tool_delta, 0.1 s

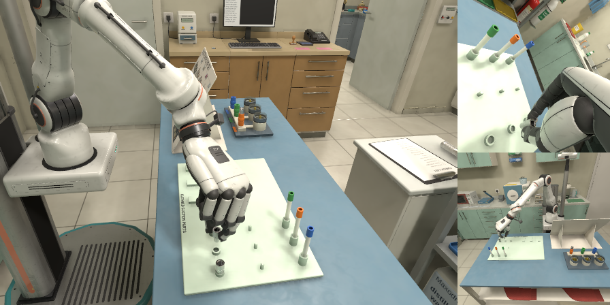R -7 463 452, -13 96 -24, 76 -6 -65, 2, tips 22 50 176, 22 83 178, 9 63 91, -14 59 80, -31 59 73. Base. Camera 541, 2 52 86, 100 -4 0

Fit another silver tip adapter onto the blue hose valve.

R507495495500500500499t501512496i502489496m500501499r500501499l500500499 B500500500
